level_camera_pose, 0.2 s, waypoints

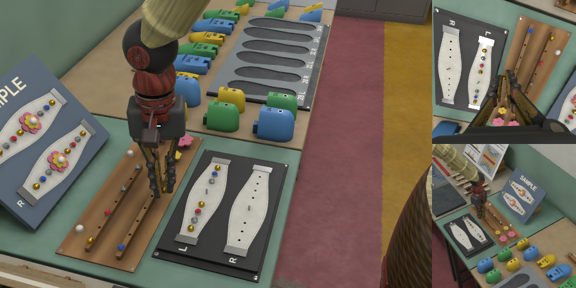R -98 584 630, 0 100 1, -100 0 -3, 8. Camera 651, 0 62 79, 100 0 0
R476646408500600501400500497008

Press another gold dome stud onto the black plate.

R486646412500600501400500497000
